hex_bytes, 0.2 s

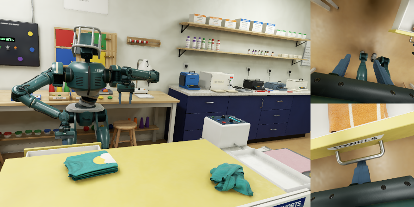R -509 657 1285, 14 93 -35, -92 0 -38, 0. L -175 364 1482, 0 100 0, -93 0 -37, 61. Base. Camera 1368, 2 23 97, 100 -8 0

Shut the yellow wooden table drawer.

8E580386D80C8567FFFFC800800800800800800732800800800
